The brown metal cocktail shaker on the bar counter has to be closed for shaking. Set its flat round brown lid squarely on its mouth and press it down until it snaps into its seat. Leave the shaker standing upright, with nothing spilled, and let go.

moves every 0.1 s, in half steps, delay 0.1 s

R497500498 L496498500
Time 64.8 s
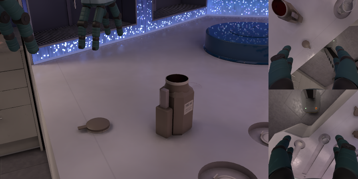C525 R449530343500600500539500592112t519434631i519566631m481566631r481434631e396489288 L477547430500600500461500408112t519566631i519434631m481434631r481566631e416499476

L493508503500494500500
L488526512500484500500
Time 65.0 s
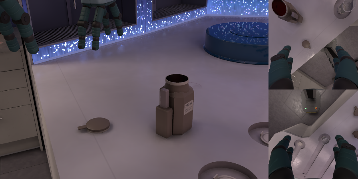C525 R449530343500600500539500592112t519434631i519566631m481566631r481434631e396489288 L477547430500600500461500408112t519566631i519434631m481434631r481566631e416499476

R496498500 L483554525500474500500
L476580539500468500500
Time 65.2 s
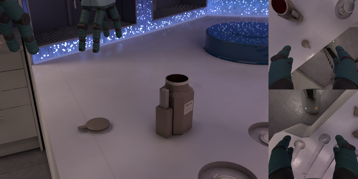C525 R449530343500600500539500592112t519434631i519566631m481566631r481434631e396489288 L476550431500600500465500406112t519566631i519434631m481434631r481566631e415500477

L470604550500462500500
L466618559500458500500
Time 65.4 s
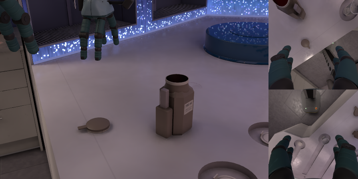C525 R449530343500600500539500592112t519434631i519566631m481566631r481434631e396489288 L476555434500600500472500404112t519566631i519434631m481434631r481566631e413502478

L463624562500456500500
L464626563502456501500
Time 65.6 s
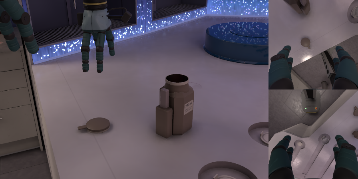C525 R449530343500600500540500592112t519434631i519566631m481566631r481434631e396489288 L473567440500600500486500401112t519566631i519434631m481434631r481566631e409501479

L465626561503454499500
L466628559503454499500
